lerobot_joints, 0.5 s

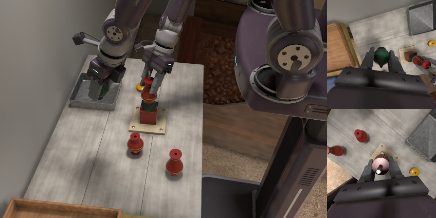R joints -18 11 89 61 97 13 52, 404 -28 168, 25 31 -92, 78 -62 0, 40. L joints -4 23 36 93 1 10 162, 506 157 288, 32 -3 -95, -34 -94 -9, 40. Torso joints 842. Base. Camera 240 806 889, 9 -71 -70, -99 -17 4
{"right_j1.pos": -17.8, "right_j2.pos": 11.4, "right_j3.pos": 88.7, "right_j4.pos": 61.3, "right_j5.pos": 96.6, "right_j6.pos": 12.7, "right_j7.pos": 51.7, "right_grip.pos": 43, "left_j1.pos": -4.1, "left_j2.pos": 23.0, "left_j3.pos": 36.1, "left_j4.pos": 92.8, "left_j5.pos": 1.2, "left_j6.pos": 9.6, "left_j7.pos": 162.1, "left_grip.pos": 43, "t1.pos": 842.2, "forward.pos": 0.0, "left.pos": 0.0, "turn_left.pos": 0.0}

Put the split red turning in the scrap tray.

{"right_j1.pos": -17.7, "right_j2.pos": 7.5, "right_j3.pos": 83.2, "right_j4.pos": 70.1, "right_j5.pos": 93.9, "right_j6.pos": 12.7, "right_j7.pos": 54.5, "right_grip.pos": 1, "left_j1.pos": -4.1, "left_j2.pos": 23.0, "left_j3.pos": 36.1, "left_j4.pos": 92.8, "left_j5.pos": 1.2, "left_j6.pos": 9.5, "left_j7.pos": 162.0, "left_grip.pos": 32, "t1.pos": 842.3, "forward.pos": 0.1, "left.pos": 0.0, "turn_left.pos": 0.0}
